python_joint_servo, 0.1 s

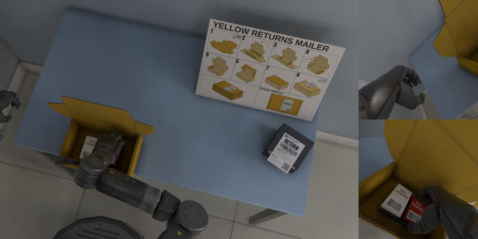R joints 55 24 -72 116 22 -96 75, 434 -31 834, 0 1 -100, 100 1 0, 71, tips 14 5 124, 21 91 125, 4 91 125, -12 91 122, -28 87 109. L joints 40 63 -36 123 46 -71 38, 471 280 920, 11 1 -99, -98 16 -10, 28, tips 15 -28 123, 21 -70 125, 4 -72 125, -12 -71 121, -27 -73 109. Torso joints 274. Base. Camera 189 -330 2082, 31 7 -95, 24 -97 1
right.servo_j([0.953, 0.424, -1.256, 2.017, 0.377, -1.669, 1.309])
right.gripper.move(0.071)
right.move_thumb(0.014, 0.005, 0.124)
right.move_index(0.021, 0.091, 0.125)
right.move_middle(0.004, 0.091, 0.125)
right.move_ring(-0.012, 0.091, 0.122)
right.move_little(-0.028, 0.087, 0.109)
left.servo_j([0.694, 1.103, -0.630, 2.143, 0.810, -1.232, 0.670])
left.gripper.move(0.028)
left.move_thumb(0.015, -0.028, 0.123)
left.move_index(0.021, -0.070, 0.125)
left.move_middle(0.004, -0.072, 0.125)
left.move_ring(-0.012, -0.071, 0.121)
left.move_little(-0.027, -0.073, 0.109)
torso.move(0.274)
base.move(0.000, 0.000, 0.000)

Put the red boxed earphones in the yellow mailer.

right.servo_j([0.988, 0.412, -1.222, 2.046, 0.423, -1.732, 1.301])
right.gripper.move(0.083)
right.move_thumb(0.015, -0.002, 0.124)
right.move_index(0.021, 0.096, 0.125)
right.move_middle(0.004, 0.095, 0.125)
right.move_ring(-0.012, 0.096, 0.122)
right.move_little(-0.028, 0.097, 0.107)
left.servo_j([0.817, 1.055, -0.631, 2.199, 0.789, -1.367, 0.748])
left.gripper.move(0.015)
left.move_thumb(0.016, -0.042, 0.119)
left.move_index(0.021, -0.061, 0.123)
left.move_middle(0.004, -0.065, 0.124)
left.move_little(-0.027, -0.072, 0.109)
torso.move(0.275)
